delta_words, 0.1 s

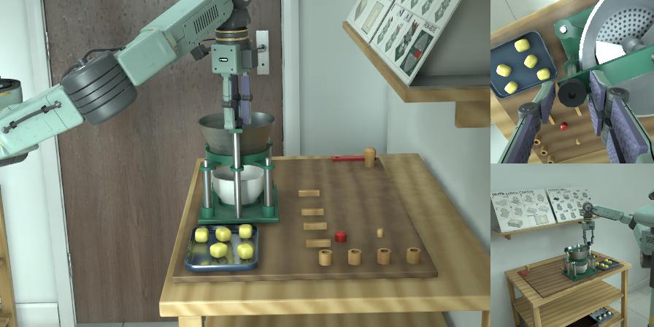R -31 356 1498, 0 100 0, 39 0 92, 37. Base. Camera 589, -1 29 96, 100 3 0

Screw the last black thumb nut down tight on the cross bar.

R right 0 ccw 28 B500500500
